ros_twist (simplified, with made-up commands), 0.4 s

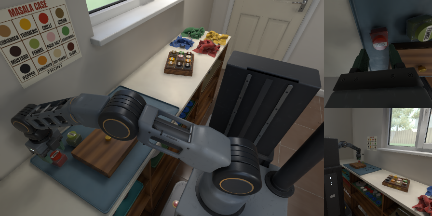R 213 -598 87, 0 0 -100, -99 -12 -1, 51. Base. Camera 370 -60 703, -65 -33 -69, -47 88 2

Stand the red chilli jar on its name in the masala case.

twist: {linear: {x: -0.012, y: -0.022, z: -0.019}, angular: {x: 0.00, y: 0.00, z: 0.00}}
gripper: {position: 0.051}
cmd_vel: {linear: {x: 0.000, y: 0.000}, angular: {z: 0.000}}
